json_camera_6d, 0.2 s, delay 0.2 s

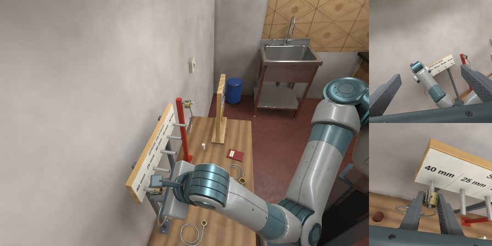R -86 213 540, -52 35 78, 21 -83 52, 29. L 418 114 141, -79 -29 54, 61 -39 68, 128. Camera 973, -10 -74 -66
{"right": {"position": [-0.086, 0.213, 0.540], "rotation": [-0.828, -0.434, -0.355, 0.213, -0.829, 0.517], "gripper": 0.029}, "left": {"position": [0.418, 0.114, 0.141], "rotation": [-0.019, -0.873, -0.487, 0.614, -0.395, 0.683], "gripper": 0.128}}

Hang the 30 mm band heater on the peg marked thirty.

{"right": {"position": [-0.027, 0.208, 0.533], "rotation": [-0.828, -0.434, -0.355, 0.214, -0.830, 0.516], "gripper": 0.000}, "left": {"position": [0.419, 0.114, 0.140], "rotation": [-0.019, -0.874, -0.486, 0.614, -0.394, 0.684], "gripper": 0.128}}
